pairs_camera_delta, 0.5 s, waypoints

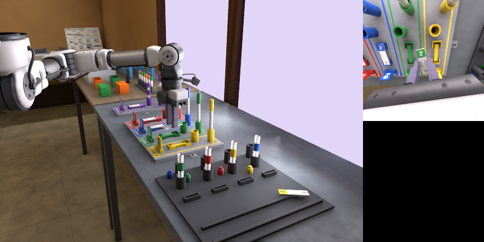R -30 6 964, 0 93 36, 61 29 -74, 19. Base. Camera 1239, -1 -93 -36

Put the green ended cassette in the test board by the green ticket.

position x=-16 y=+16 z=+49 rotation rx=+0.1 ry=+10.0 rz=+3.6 grip=-4
